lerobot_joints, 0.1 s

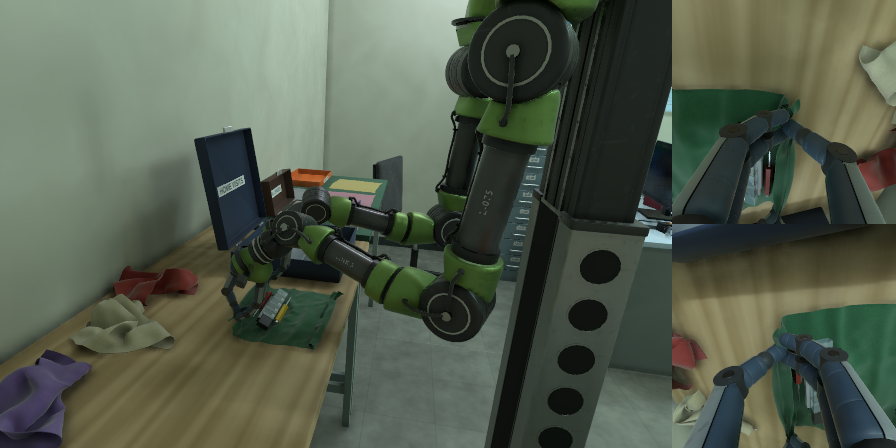R joints -16 -3 107 -16 -53 -161, 551 -123 876, 23 0 -97, -97 0 -23, 0, tips 0 -6 145, 12 4 147, -12 2 147. L joints -23 0 104 -24 -55 -152, 551 72 877, 24 1 -97, 97 0 24, 0, tips 0 7 145, 12 -3 147, -12 -2 146. Torso joints 663. Base. Camera 219 847 1356, 15 -94 -31, -98 -18 5
{"right_j1.pos": -15.7, "right_j2.pos": -2.6, "right_j3.pos": 107.1, "right_j4.pos": -15.6, "right_j5.pos": -53.1, "right_j6.pos": -160.9, "right_grip.pos": 0, "right_thumb_x.pos": 0.0, "right_thumb_y.pos": -6.1, "right_thumb_z.pos": 145.4, "right_index_x.pos": 11.5, "right_index_y.pos": 3.5, "right_index_z.pos": 147.1, "right_middle_x.pos": -11.5, "right_middle_y.pos": 2.2, "right_middle_z.pos": 147.1, "left_j1.pos": -23.5, "left_j2.pos": -0.1, "left_j3.pos": 104.3, "left_j4.pos": -23.6, "left_j5.pos": -55.3, "left_j6.pos": -151.7, "left_grip.pos": 0, "left_thumb_x.pos": 0.0, "left_thumb_y.pos": 7.2, "left_thumb_z.pos": 144.8, "left_index_x.pos": 11.5, "left_index_y.pos": -3.3, "left_index_z.pos": 146.5, "left_middle_x.pos": -11.5, "left_middle_y.pos": -1.5, "left_middle_z.pos": 146.1, "t1.pos": 663.0, "forward.pos": 0.0, "left.pos": 0.0, "turn_left.pos": 0.0}

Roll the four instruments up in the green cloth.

{"right_j1.pos": -16.6, "right_j2.pos": -6.4, "right_j3.pos": 110.0, "right_j4.pos": -18.0, "right_j5.pos": -49.6, "right_j6.pos": -158.6, "right_grip.pos": 0, "right_thumb_x.pos": 0.0, "right_thumb_y.pos": 25.0, "right_thumb_z.pos": 124.5, "right_index_x.pos": 11.5, "right_index_y.pos": -22.3, "right_index_z.pos": 131.7, "right_middle_x.pos": -11.5, "right_middle_y.pos": -24.1, "right_middle_z.pos": 131.7, "left_j1.pos": -25.0, "left_j2.pos": -3.7, "left_j3.pos": 107.0, "left_j4.pos": -27.1, "left_j5.pos": -52.5, "left_j6.pos": -148.6, "left_grip.pos": 0, "left_thumb_x.pos": 0.0, "left_thumb_y.pos": -22.9, "left_thumb_z.pos": 124.8, "left_index_x.pos": 11.5, "left_index_y.pos": 20.5, "left_index_z.pos": 131.8, "left_middle_x.pos": -11.5, "left_middle_y.pos": 20.8, "left_middle_z.pos": 132.5, "t1.pos": 663.0, "forward.pos": -0.1, "left.pos": -0.1, "turn_left.pos": 0.0}
